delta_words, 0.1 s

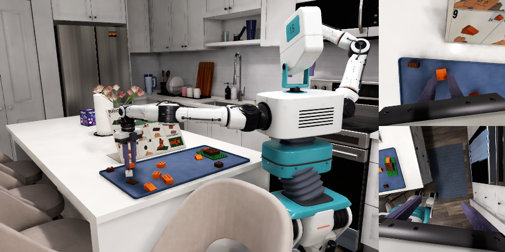R 594 104 1661, 0 100 0, 94 0 34, 128. L -296 496 1407, 0 100 0, 64 0 77, 30. Base. Camera 527, -1 22 98, 100 2 0

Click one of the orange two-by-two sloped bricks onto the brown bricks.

R right 0 L right 30 up 14 away 17 cw 1 close 29 B500500500
